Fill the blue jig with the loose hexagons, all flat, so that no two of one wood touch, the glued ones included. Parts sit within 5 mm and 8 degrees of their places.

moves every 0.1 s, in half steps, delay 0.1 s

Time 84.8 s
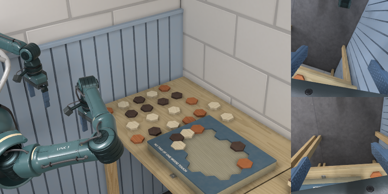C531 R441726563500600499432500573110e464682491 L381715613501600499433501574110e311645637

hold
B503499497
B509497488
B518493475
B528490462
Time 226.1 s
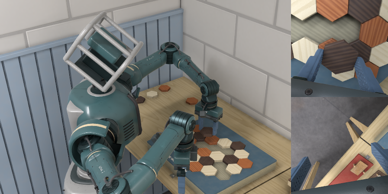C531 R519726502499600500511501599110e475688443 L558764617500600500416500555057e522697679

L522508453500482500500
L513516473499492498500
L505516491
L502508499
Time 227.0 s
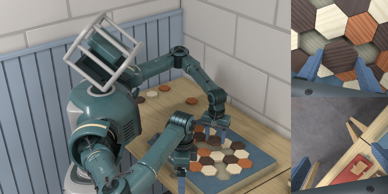C531 R519726502499600500511500599110e475688443 L562767607501600500411501545057e527699672

L499538503
L501524502
L500514500
L500512500
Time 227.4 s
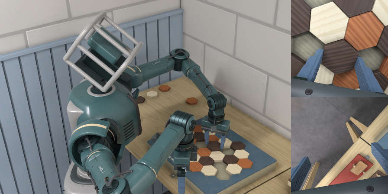C531 R519726502499600500511500599110e475688443 L561774608500600499411500545057e528702673

L500512500
L500508500500500500510
L500504500500500500506
hold
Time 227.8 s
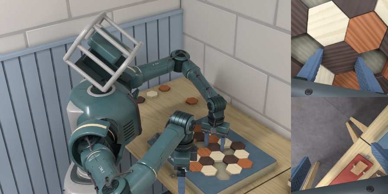C531 R519726502499600500511500599110e475688443 L561776608500600498411501545061e528703672

L500500500
L500496500500500500505
L499482503e497482503
L495468510e490478513
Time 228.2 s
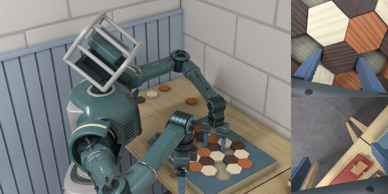C531 R519726502499600500511500599110e475688443 L561776608500600499411500545068e528702673

L483468533500502500500
L470476559501506502500
L461486582500508500500
L455500593500510500500
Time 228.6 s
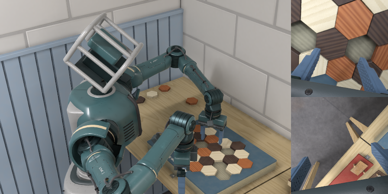C531 R519726502499600500511500599110e475689443 L557770617500600499412500547068e518700684

L451504599501512502500
L451504599501512502500e408508566
L453506598500512500500e404506555
L452506596500512500500
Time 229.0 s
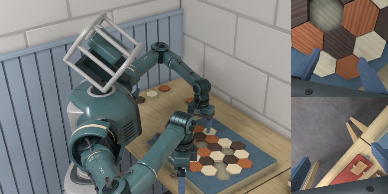C531 R519726502499600500511500599110e475688443 L546770639500600498416501555068e498702698

L450506597501510502500
L452504596503510501500
L451504599503512501500
L451504599500512500500
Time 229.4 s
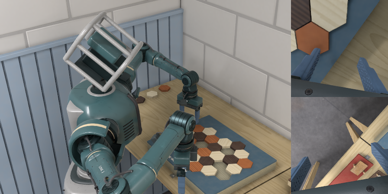C531 R519726502499600500511500599110e475688443 L536772660500600499421501562068e474706706

L451506599500512500500
L453506598503510501500e411516497
L453506600503510501500e413520491
L453504598500512500500
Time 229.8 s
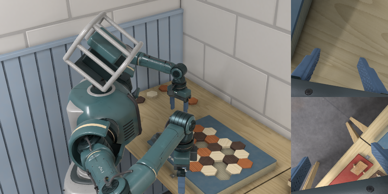C531 R519726502499600500511500599110e475688443 L525773682500600499427500568068e452710706

L452504596500512500500
L453506598501512502500
L453506598501512502500e454506486
L453504598502512499500e460508486
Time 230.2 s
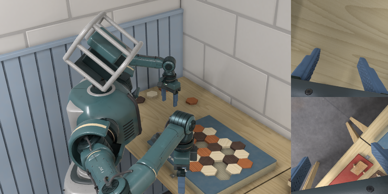C531 R519726502499600500511500599110e475688443 L514774704500600499433501574068e439711702

L453504598502512499500e470504488
L452506596502512499500e477498492
L452506596501512502500e487502494
L452504596501512502500
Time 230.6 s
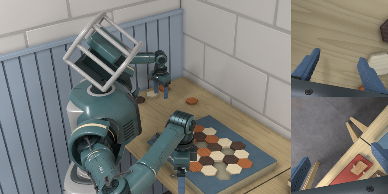C531 R519726502499600500511500599110e475688443 L504775725500600500440501580068e434712700

L458508585502510499500
L467514569502506499500
L480520542501504502500
L493522520
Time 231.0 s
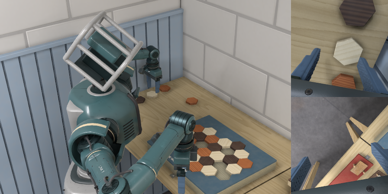C531 R519726502499600500511500599110e475688443 L495777743500600499445501583068e435712701

L498514507
L499504503502500499500
hold
hold
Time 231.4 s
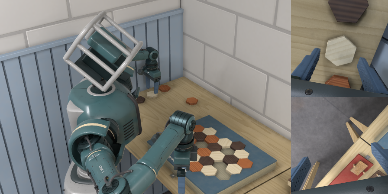C531 R519726502499600500511500599110e475688443 L495780744500600500446500584068e435712701

L498516501
L498530501
L499530503
L500522500e502512499
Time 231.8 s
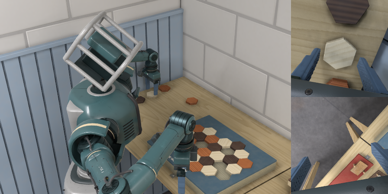C531 R519726502499600500511500599110e475688443 L494784744500600500445500584068e436712701

hold
L500504500
hold
L500500500500500500482
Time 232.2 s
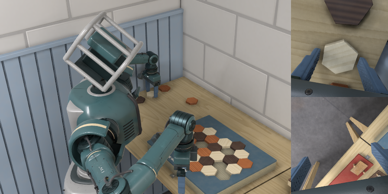C531 R519726502499600500511500599110e475688443 L494786744500600500445500584068e436714701

hold
hold
hold
L500492500
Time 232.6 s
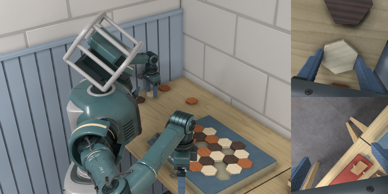C531 R519726502499600500511500599110e475688443 L494786744500600500445500584057e436714701

L501476497
L508466482500502500490
L517462457500504500500
L528468435500506500500
